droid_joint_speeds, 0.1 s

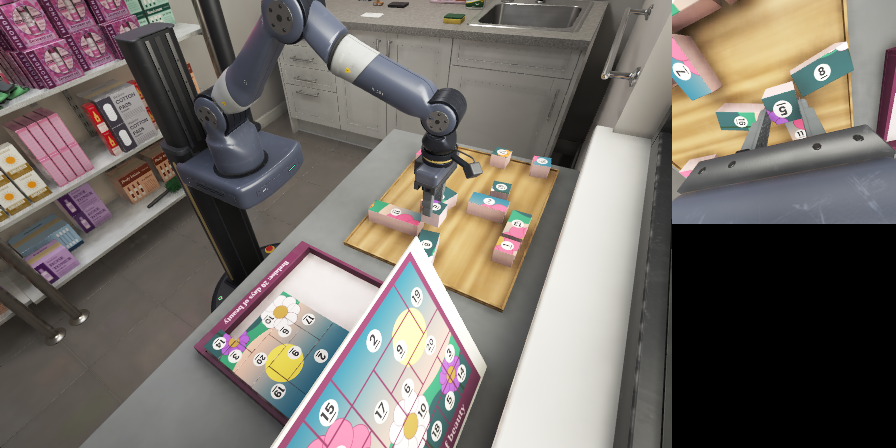R joints -6 55 58 0 67 8, 636 57 103, 0 -1 -100, -5 -100 1, 42. Torso joints 556. Base. Camera 843 -542 653, -46 55 -69, 82 56 -10

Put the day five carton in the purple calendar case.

[0.36, -0.31, 0.46, -0.01, -0.16, 0.91, 0.71, 0.000, 0.000, 0.000, 0.00]
